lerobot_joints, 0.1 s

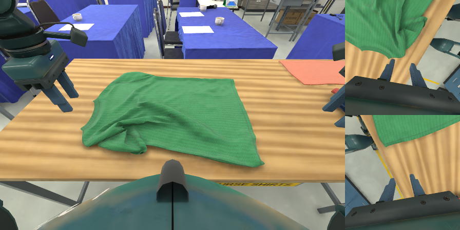R joints 108 85 -84 120 104 -111 -43, 324 -381 986, -2 -1 -100, 99 -17 -2, 39. L joints 115 63 -94 120 110 -100 -23, 365 257 993, 0 -1 -100, -99 -17 0, 41. Torso joints 297. Base. Head 0 48. Camera 108 0 1224, 67 0 -74, 0 -100 0
{"right_j1.pos": 107.8, "right_j2.pos": 85.0, "right_j3.pos": -83.9, "right_j4.pos": 120.4, "right_j5.pos": 104.1, "right_j6.pos": -110.9, "right_j7.pos": -42.6, "right_grip.pos": 36, "left_j1.pos": 115.4, "left_j2.pos": 63.1, "left_j3.pos": -93.8, "left_j4.pos": 119.6, "left_j5.pos": 109.6, "left_j6.pos": -100.3, "left_j7.pos": -22.5, "left_grip.pos": 37, "t1.pos": 297.5, "forward.pos": 0.0, "left.pos": 0.0, "turn_left.pos": 0.0, "pan.pos": 0.0, "tilt.pos": 48.1}

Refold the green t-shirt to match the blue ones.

{"right_j1.pos": 106.1, "right_j2.pos": 85.2, "right_j3.pos": -84.5, "right_j4.pos": 124.4, "right_j5.pos": 103.5, "right_j6.pos": -107.8, "right_j7.pos": -40.6, "right_grip.pos": 36, "left_j1.pos": 114.1, "left_j2.pos": 63.3, "left_j3.pos": -94.1, "left_j4.pos": 122.7, "left_j5.pos": 108.3, "left_j6.pos": -98.2, "left_j7.pos": -21.4, "left_grip.pos": 37, "t1.pos": 297.4, "forward.pos": 0.0, "left.pos": -0.1, "turn_left.pos": 0.0, "pan.pos": 0.0, "tilt.pos": 48.0}
